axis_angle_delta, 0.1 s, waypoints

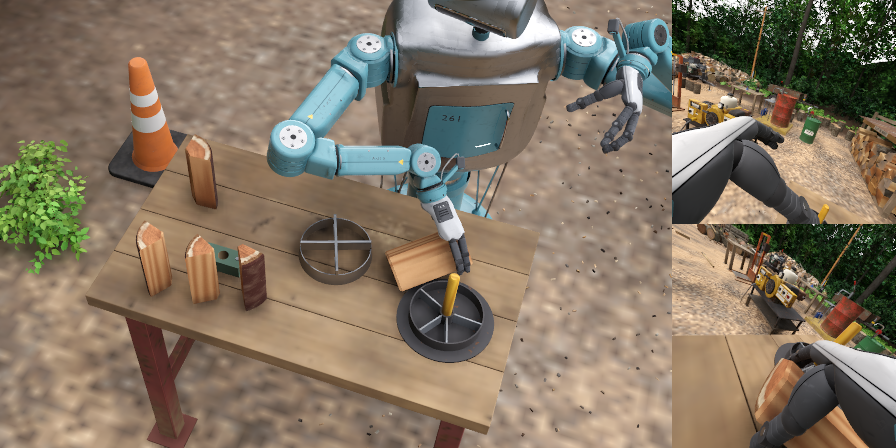R 463 -72 832, 1 22 -98, 98 19 5, 96, tips 15 -9 123, 21 109 123, 4 108 124. L 465 138 1208, 31 -82 -49, -95 -29 -11, 96, tips 15 12 123, 21 -106 124, 4 -106 125. Base. Camera 1598 -474 2391, -61 7 -79, 8 100 3

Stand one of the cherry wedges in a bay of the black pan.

right position: 0.0 -0.2 0.7; rotation: 0.96 0.29 0.00 3.0; gripper: 8.8; thumb: 0.1 2.7 0.4; index: -0.1 -2.2 0.5; middle: 0.0 -1.0 0.1
left position: 0.0 0.0 0.0
base: 0.0 -0.1 0.0
